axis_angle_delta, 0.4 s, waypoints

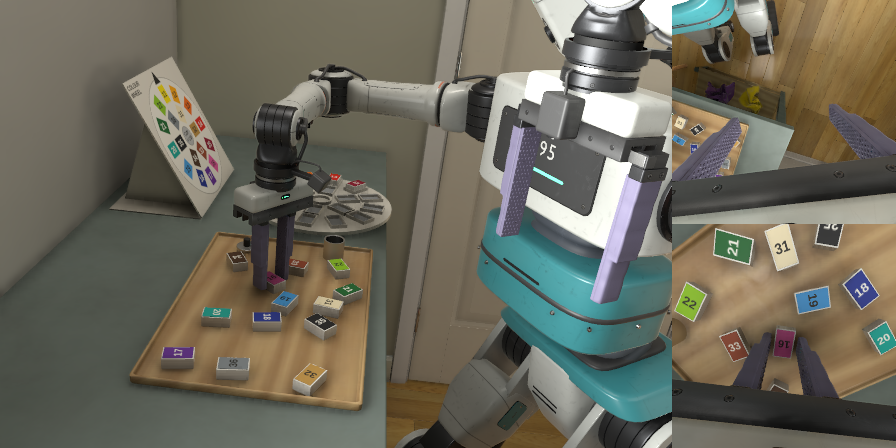R 445 -238 26, 0 0 -100, 92 39 0, 37. L 319 222 285, 0 0 -100, 0 100 0, 128. Base. Camera 760 633 551, -40 -82 -41, -91 40 8

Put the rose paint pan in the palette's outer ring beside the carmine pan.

right position: 0.0 0.0 1.3; rotation: 0.54 -0.73 -0.42 0.1; gripper: 2.2
left position: 0.0 0.0 0.0
base: 0.0 0.0 0.0
